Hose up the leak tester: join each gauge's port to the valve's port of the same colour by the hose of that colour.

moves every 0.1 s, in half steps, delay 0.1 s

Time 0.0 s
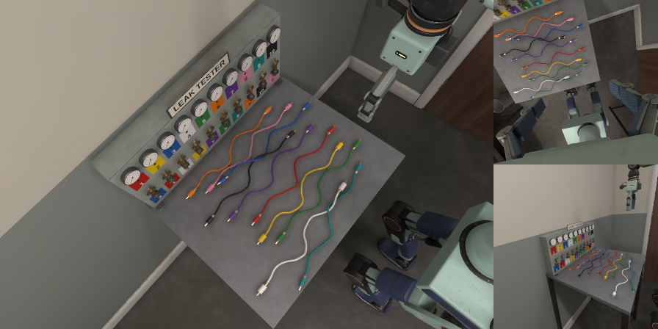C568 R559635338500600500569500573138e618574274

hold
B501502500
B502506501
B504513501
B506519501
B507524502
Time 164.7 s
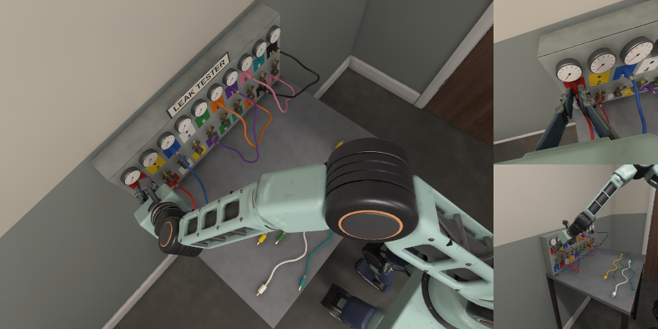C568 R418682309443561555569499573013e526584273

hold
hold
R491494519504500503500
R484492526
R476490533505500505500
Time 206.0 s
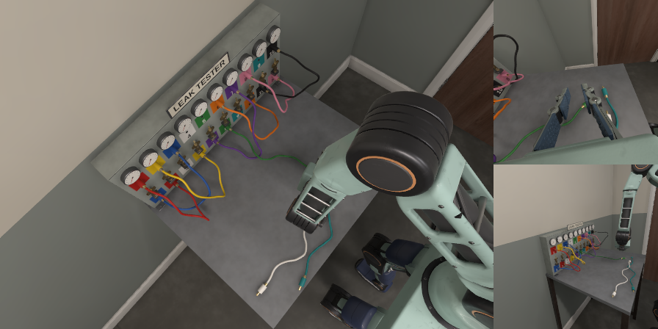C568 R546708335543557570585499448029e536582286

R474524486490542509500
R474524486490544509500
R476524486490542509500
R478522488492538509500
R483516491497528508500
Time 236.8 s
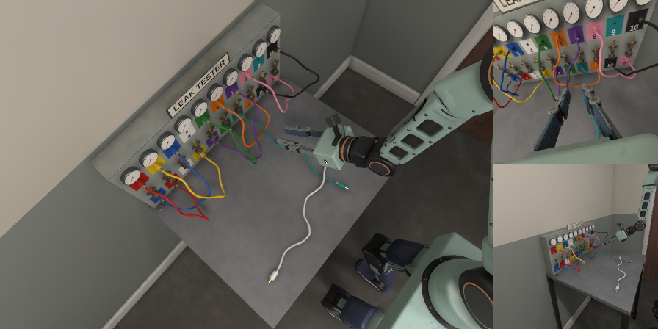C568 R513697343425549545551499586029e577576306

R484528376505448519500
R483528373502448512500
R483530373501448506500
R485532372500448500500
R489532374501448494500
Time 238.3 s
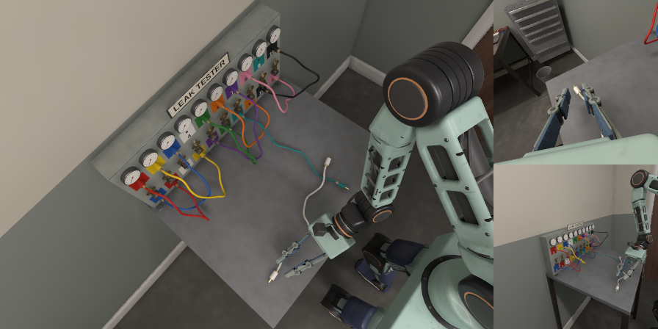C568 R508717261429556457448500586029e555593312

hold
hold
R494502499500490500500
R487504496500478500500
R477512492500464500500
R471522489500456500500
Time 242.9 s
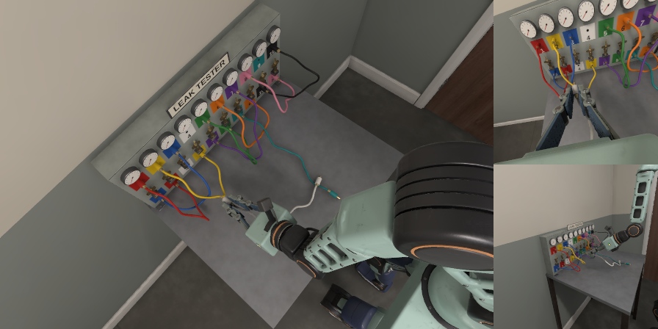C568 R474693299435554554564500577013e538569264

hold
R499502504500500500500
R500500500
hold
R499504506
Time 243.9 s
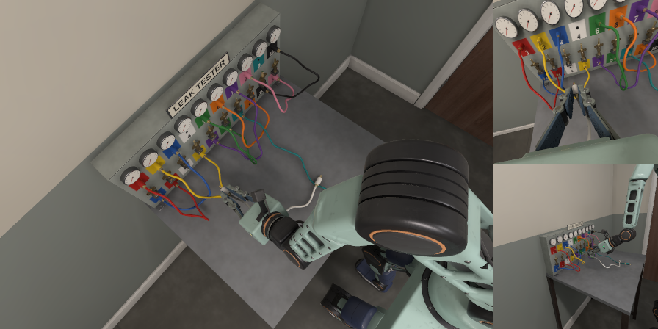C568 R471699309438554557568499574013e532576269

R467530553
R454522545
R447516540
R443514535
R443520527
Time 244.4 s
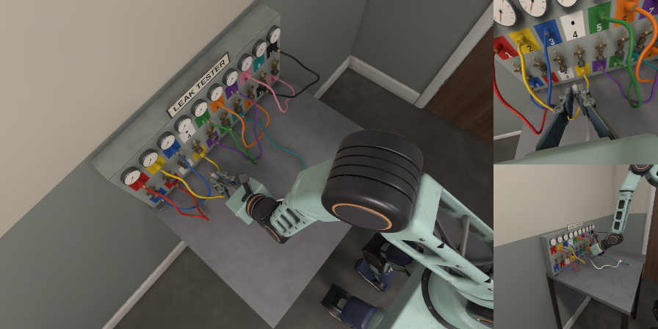C568 R460707322439554558568499574013e527584276

R445532513
R450540506
R454538508
R459528513
R471512513
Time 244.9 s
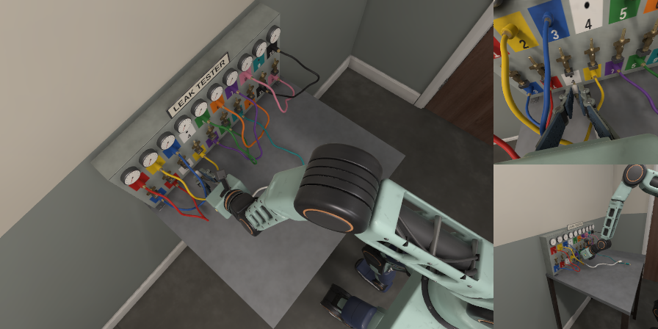C568 R446715327439554558568498573013e520596277

R484502511
R493498507
hold
R500500500
hold
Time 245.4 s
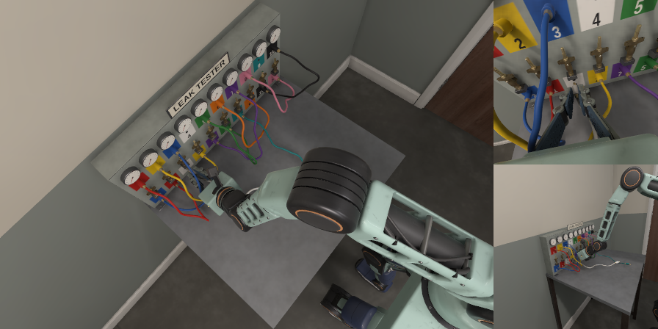C568 R442717329439554557568499574013e518598278

hold
R495500503
R492500509500500502500
R490500511
R490500509
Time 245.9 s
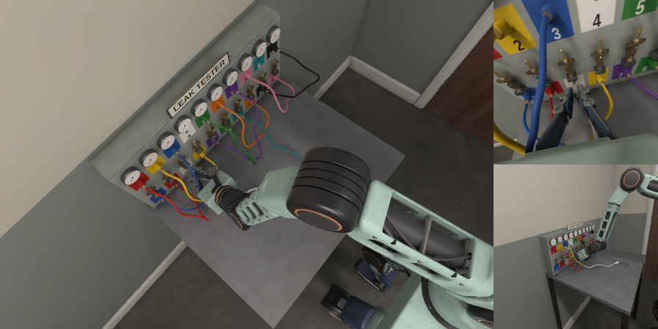C568 R441717330438554557568499574013e518599278

R490498511502500500500
R490496512502500502500
R490496511502500502500
hold
hold
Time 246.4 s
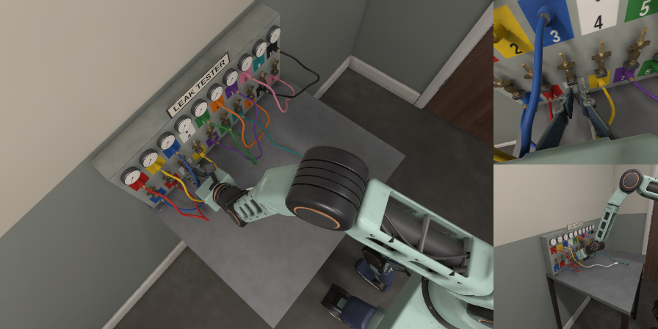C568 R439717332438553557567499574013e518600279

R488494510
R483492515504500503500
R476490522505500505500
R471488528505500507500
R473486528505500507500
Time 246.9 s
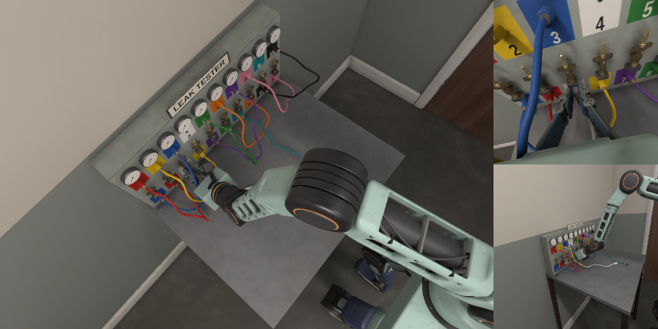C568 R438717333438553558567499574013e518601279

R473484528507500507500
R473484530
R473486528
R483490519505500505500
R492496509502500502500
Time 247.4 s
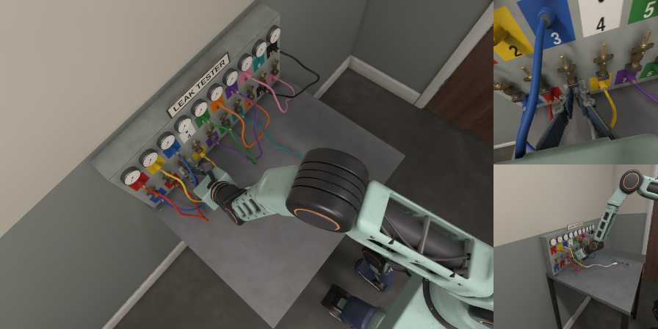C568 R438717333438553557567499574013e518601279

R498500502500500500500
R503502496
hold
R505502497498500498500
hold
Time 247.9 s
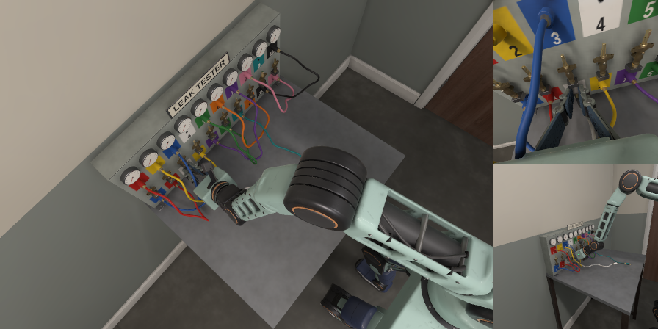C568 R438717333438553557567499574013e518601279

hold
R500500500500500500500
hold
hold
hold
R500500498500500500516
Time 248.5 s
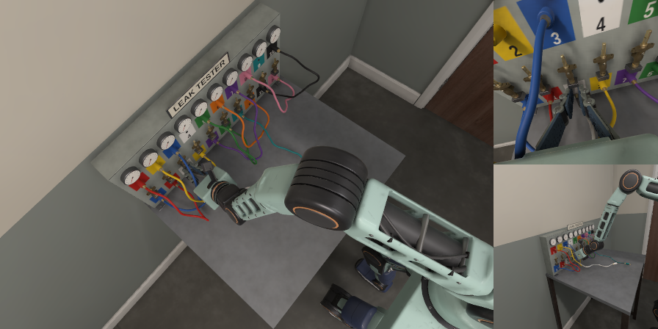C568 R438717333438553557567499574013e518601279

hold
hold
hold
hold
R509496493
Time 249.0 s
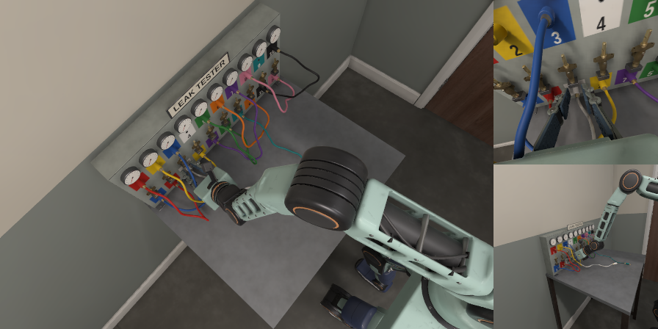C568 R438717333438553557567499574029e518601279

R519490483
R530474477
R538462476
R541452483
R545452487
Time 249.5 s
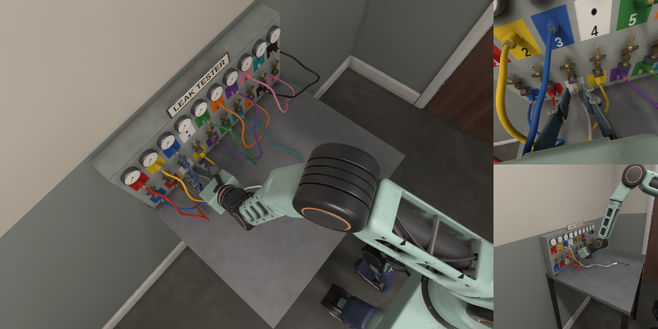C568 R444712328437553557567499574029e521594277

R549458486
R554466481
R557476473
R558484469
R559490465498502498500
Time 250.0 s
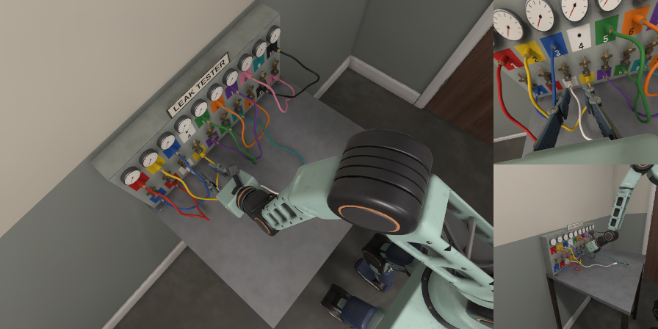C568 R458701323437553557567499574029e530581274

R557492463498506498500
R552496458497516495500
R548500453493528493500
R549504460491540492500
R553508472491548492500
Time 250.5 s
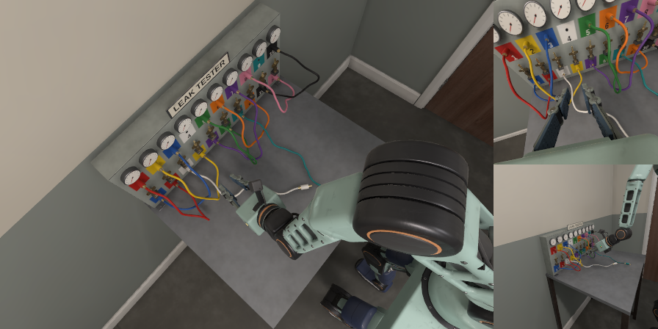C568 R473699312446557562575499566029e533574266

R557512485491552494500
R560510492490554496500e493502481
R563508498494554497500
R567508499496554497500
R567508497500556500500
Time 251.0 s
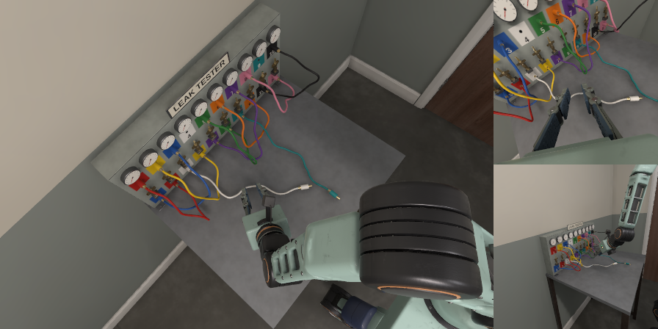C568 R489701309480564575597500526029e531573258

R569506497504556501500
R568504495506554499500
R568502495509554497500
R562502492511550496500
R556504493511546494500
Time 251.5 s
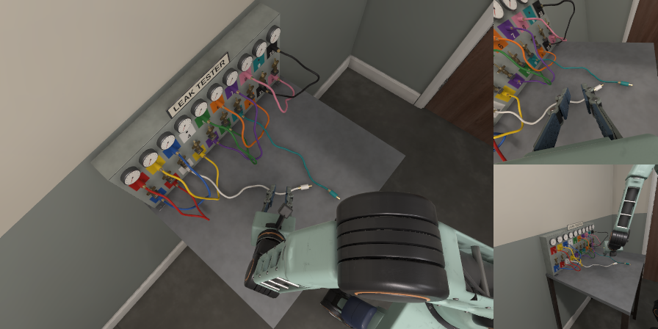C568 R507702308520560577597500475029e526578257

R540514501509532495500
R523528508505516497500
R511524508
R501510504500500500500
R500500500
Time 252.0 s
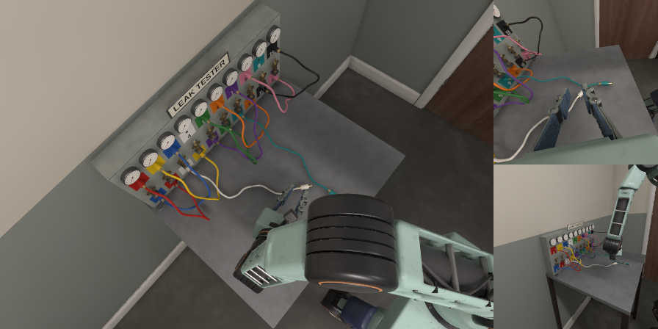C568 R517707308540554574588499453029e520586259

hold
hold
R499504504500508500500
R501508508500520500500
R502514514500534500500
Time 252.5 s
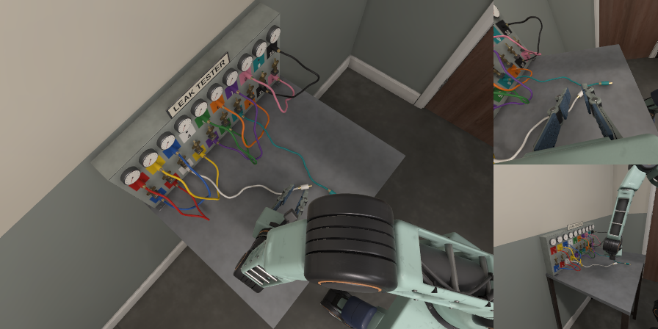C568 R517707308541555573587499451029e520587259

R503520519500544500500
R505524521500550500500
R507524521500550500500
R509524522500550502500
R509526522500550502500
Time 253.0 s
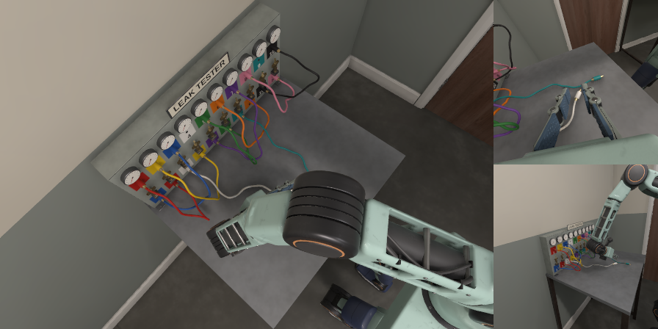C568 R518712313567554551561499421029e516598271

R508530524500550500500
R508534524500548500500
R511544520500542500500
R512550514500534502500
R507546509500520500500e510550536
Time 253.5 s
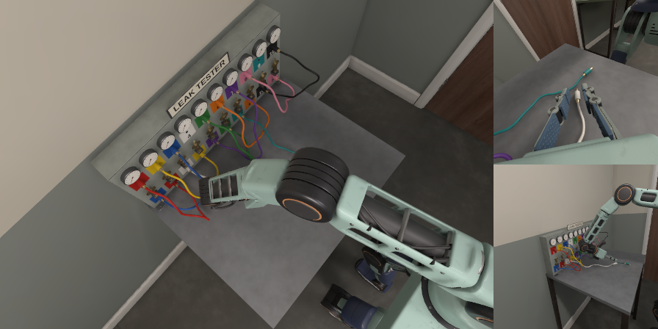C568 R520721318582555517520500402029e515615285

R503532505e507532521
R500516500e503512507
Re502502502
R500500500
hold
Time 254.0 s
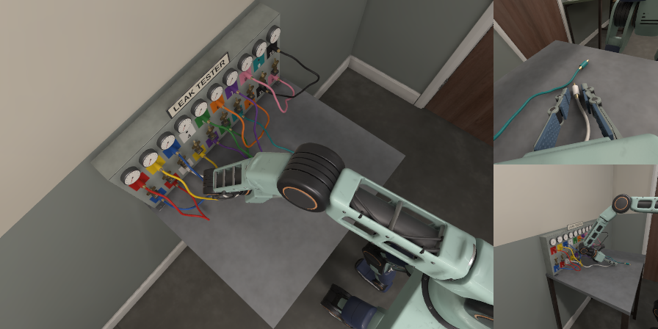C568 R521728319583555509511500401029e516624291

R500500500500500502471
hold
hold
hold
hold
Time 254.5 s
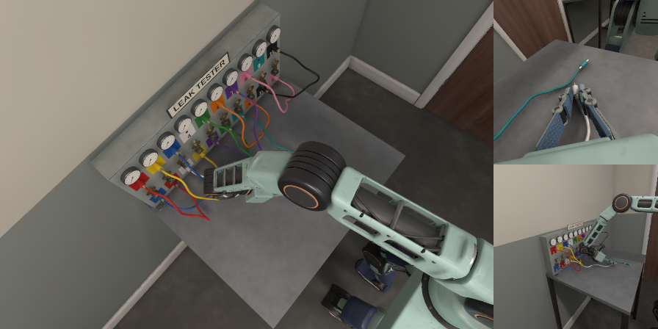C568 R521728319583555509511500401015e517623291

hold
hold
hold
R500498500
R500480500
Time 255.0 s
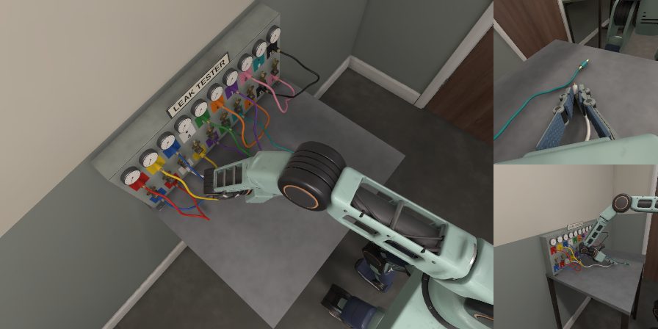C568 R521728319583555509511500401013e517623291

R500456502500498500500
R495430507500482500500
R487416514500464500500
R479422515500452500500
R473436514500446498500
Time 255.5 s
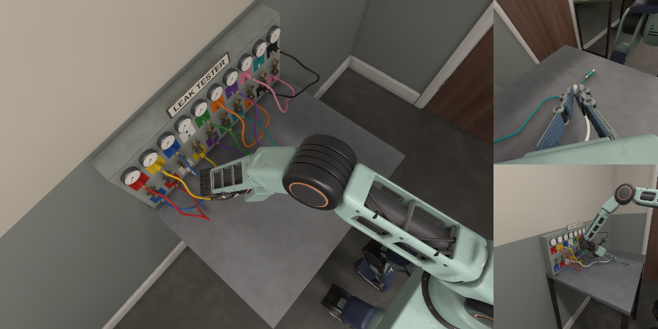C568 R520715321581556520525500403013e519610288

R468446511502444498500
R462450508502444500500
R460452508500444500500
R458454507500446500500
R459456505500446500500
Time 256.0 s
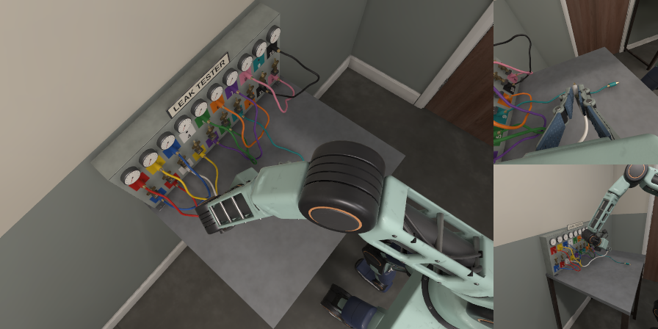C568 R511699324560555558570500428013e522591276

R457458503500446500500
R455458505500446500500
R453458504500446500500
R453460502500446500500
R451462502500444500500
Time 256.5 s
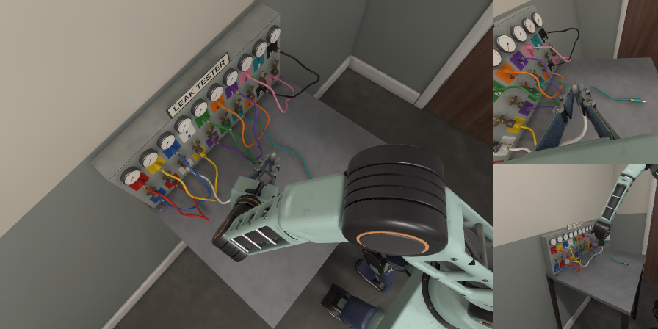C568 R499688325524555580596500471013e531576268

R449464502500444500500
R447466503498446500500
R447466503498446500500
R445468503500446502500
R442472505500444502500
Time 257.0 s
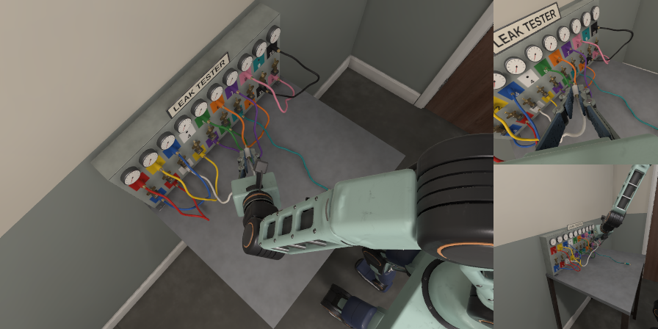C568 R485678326482556581597499522013e544565264

R440476506500444500500
R433484513500444500500
R428494520500448500500
R431512535500464500500
R436530546500482502500
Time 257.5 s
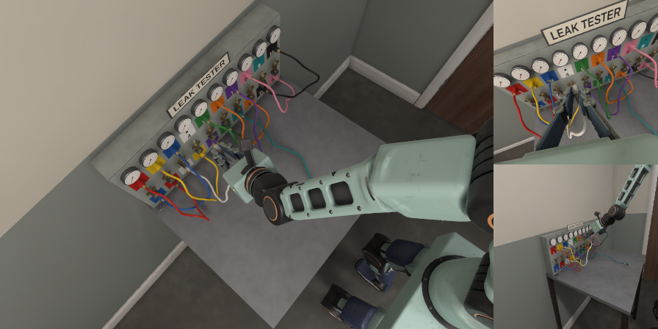C568 R468674329445557562574499567013e553561269

R441538547
R450534544
R464520534
R474510524
R486502514
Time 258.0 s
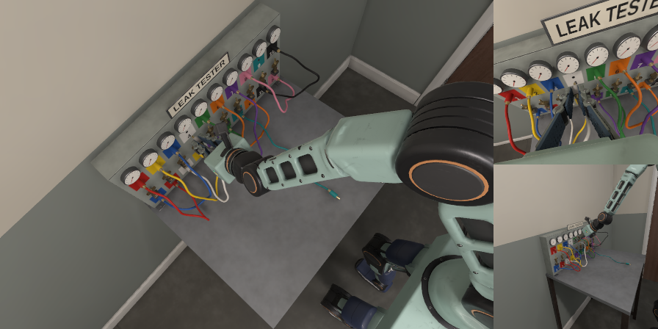C568 R454681339440557557568499573013e544571280

R495500507500500500500
R500500502
hold
hold
R496500501
R491500505
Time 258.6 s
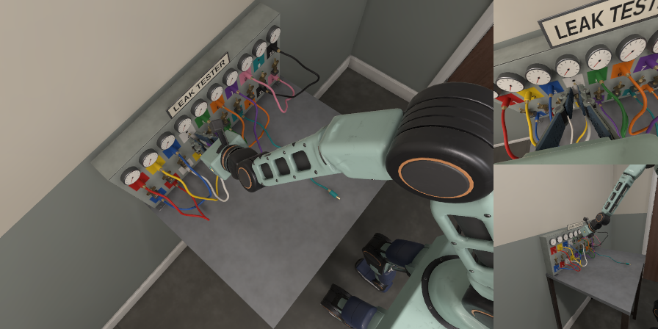C568 R452682341440557557568499573013e543572281

R491500507
R491500507
R490498511502498502500
R490498512
R490496512501500504500
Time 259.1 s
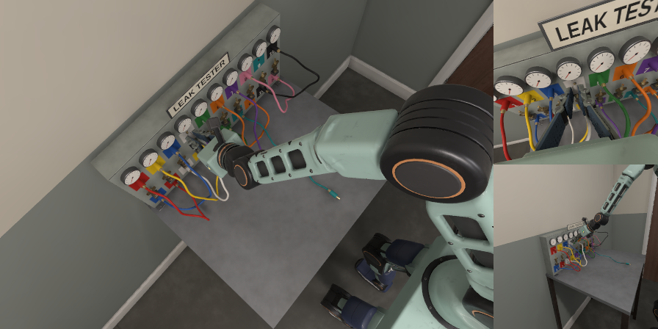C568 R450682343440556557568499573013e542574282

hold
R490496509504500503500
hold
hold
R486496514
R481494519504500503500
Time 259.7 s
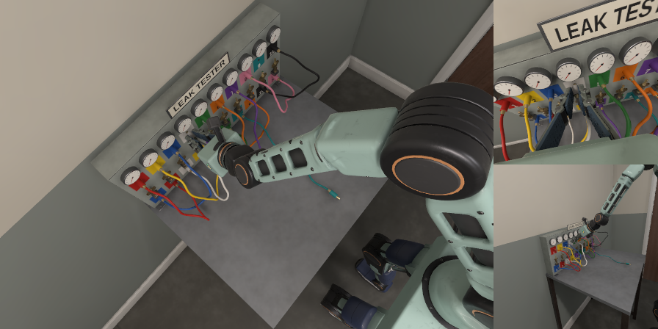C568 R450682343439556556568499574013e542574282

R478494523505500505500
R471492530507500507500
R468490533
R468490535507500507500
R473490530
